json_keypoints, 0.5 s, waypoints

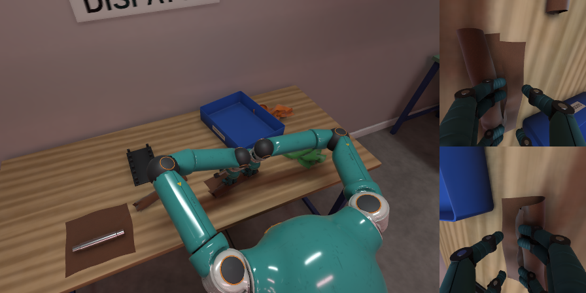R 526 -53 47, 43 7 -90, -89 -14 -44, 23, tips 0 -24 145, 12 17 144, -12 15 143. L 516 44 46, 42 7 -90, 89 15 43, 25, tips 0 24 146, 12 -19 146, -12 -18 145. Base. Camera -138 345 977, 64 -27 -72, -38 -92 1
{"right": {"points": [474.8, -61.3, 155.3, 545.6, -49.4, 56.7, 507.3, -55.6, 37.9], "thumb": [0.0, -24.1, 145.1], "index": [11.5, 17.2, 144.4], "middle": [-11.5, 15.0, 143.3]}, "left": {"points": [465.7, 35.8, 154.1, 536.5, 47.8, 55.3, 495.9, 41.1, 35.9], "thumb": [0.0, 23.8, 145.6], "index": [11.5, -19.5, 146.0], "middle": [-11.5, -18.1, 145.5]}, "base": [0.0, 0.0, 0.000]}

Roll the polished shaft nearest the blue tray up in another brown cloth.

{"right": {"points": [494.1, -58.8, 142.5, 570.6, -46.8, 46.1, 516.7, -55.7, 21.0], "thumb": [0.0, -24.7, 144.7], "index": [11.5, 30.5, 148.3], "middle": [-11.5, 36.7, 148.9]}, "left": {"points": [481.7, 37.9, 144.4, 556.6, 50.8, 47.6, 508.2, 42.9, 24.3], "thumb": [0.0, 24.1, 145.7], "index": [11.5, -26.6, 147.0], "middle": [-11.5, -28.8, 147.5]}, "base": [0.0, -0.1, 0.000]}
